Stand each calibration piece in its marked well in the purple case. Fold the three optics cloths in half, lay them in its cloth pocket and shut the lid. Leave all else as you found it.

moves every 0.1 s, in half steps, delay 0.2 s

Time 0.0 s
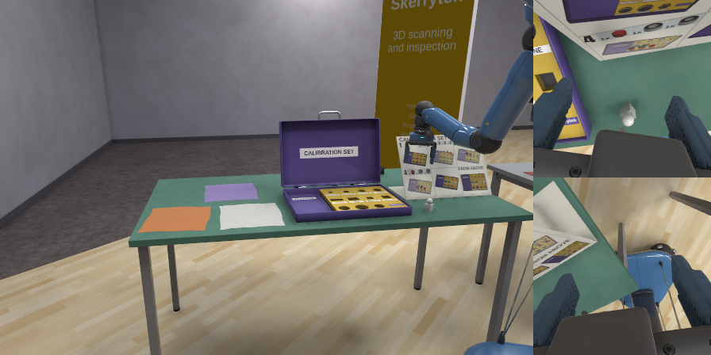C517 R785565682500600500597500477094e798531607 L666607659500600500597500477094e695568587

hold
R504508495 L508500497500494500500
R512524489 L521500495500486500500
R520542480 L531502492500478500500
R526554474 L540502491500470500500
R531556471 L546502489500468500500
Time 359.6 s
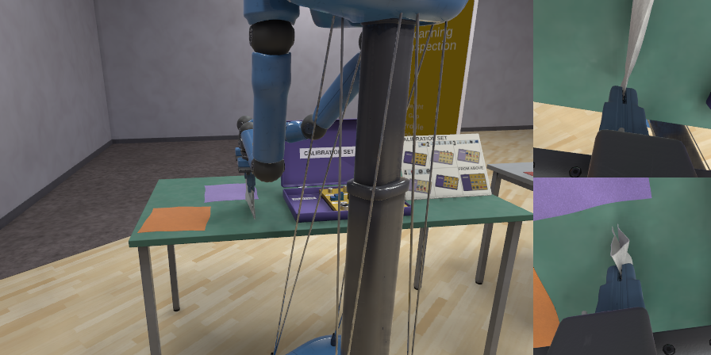C517 R477619650500600500599500513002e543557606 L483619603500600500599500513002e500573526

hold
hold
hold
hold
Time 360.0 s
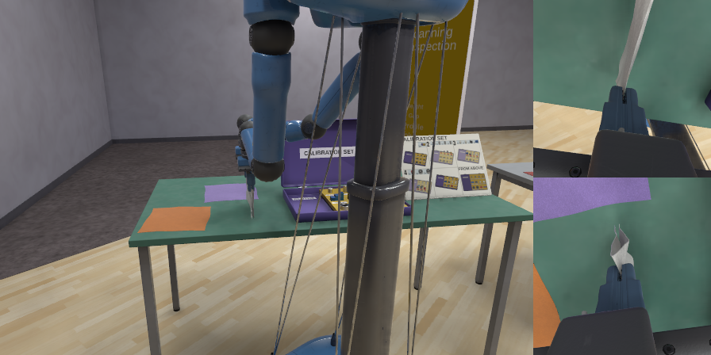C517 R477618651500600500599500513002e543557607 L483619603500600500599500513002e500573526

hold
hold
hold
hold
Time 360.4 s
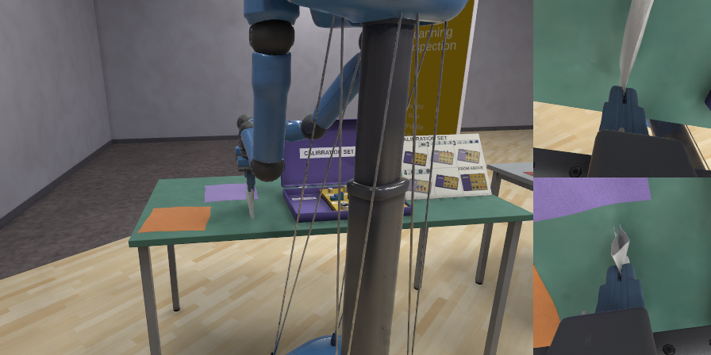C517 R477618651500600500599500513002e543557607 L483619603500600500599500513002e500573526

hold
hold
hold
hold
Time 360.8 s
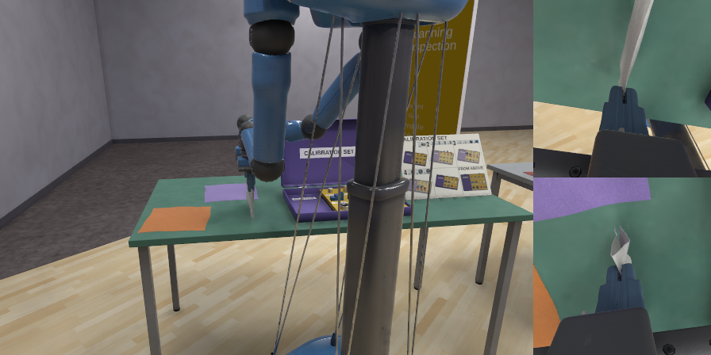C517 R477619651500600500599500513002e543557607 L483619603500600500599500513002e500573526

hold
B500499500
B497495500
R500500500 B492487500
B488479500
B484471500
R508496501 B480465500
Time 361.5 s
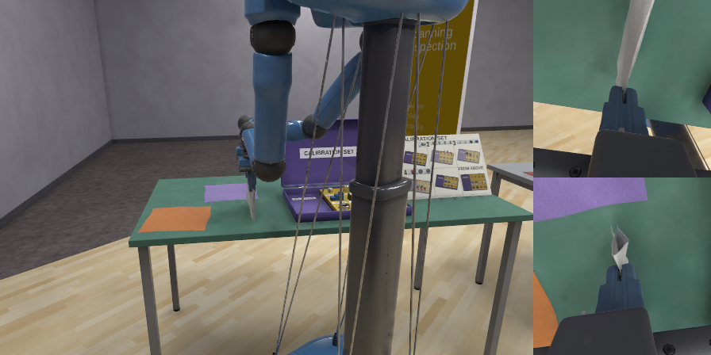C517 R479619651501600500599499513002e546557607 L485619604501600500599499513002e503573527

B478462500
B477460500
B476458500
B477459500
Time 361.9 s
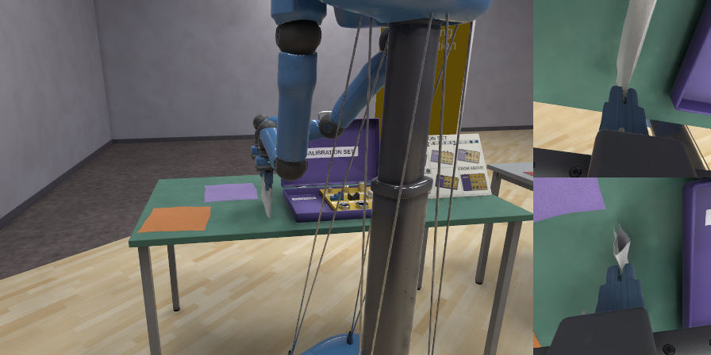C517 R497618653500600500599500513002e563557609 L503619606500600500599500513002e519573529

B478462500
B481466500
B484472500
B488479500
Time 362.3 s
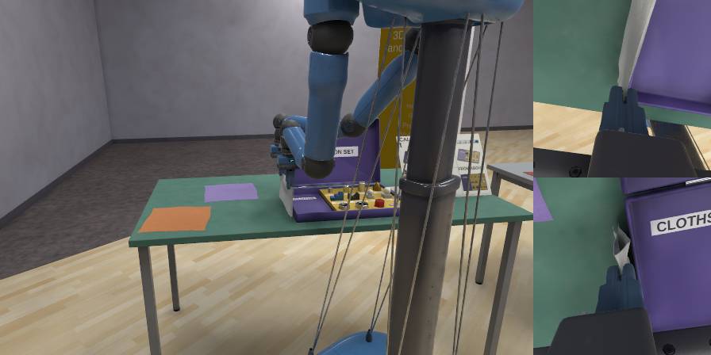C517 R517618656500600500599500513002e584557612 L524619609500600500599500513002e540573532

B492486500
B496494500
hold
hold
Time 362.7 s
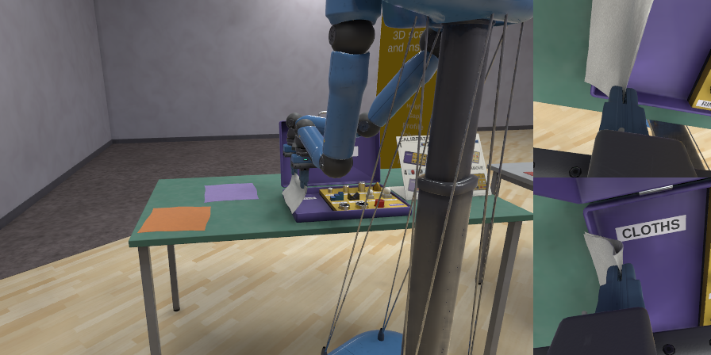C517 R529618658500600500599500513002e595557614 L536618611500600500599500513002e551573534

hold
hold
hold
hold
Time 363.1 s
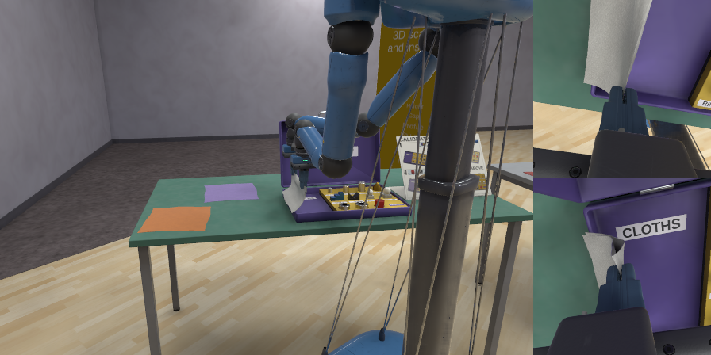C517 R528619658501600500599499513002e595557614 L535619610501600500599499514002e552573533

hold
hold
R504506499500500503500 L504506499500500503500
R510514500501500504500 L510514500
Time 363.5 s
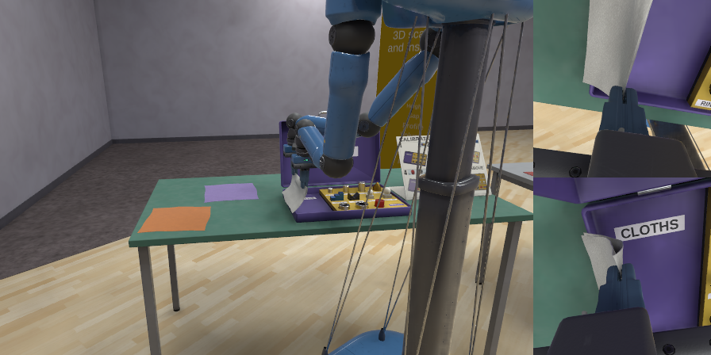C517 R529618658500600500599500513002e595557614 L535619610500600500599500513002e552573534

R517520503499500506500 L517520503499500506500
R520522503499500508500 L521522502499500508500
R521524502500500510500 L521524502500500510500
R518524502500498510500 L520524500501500509500
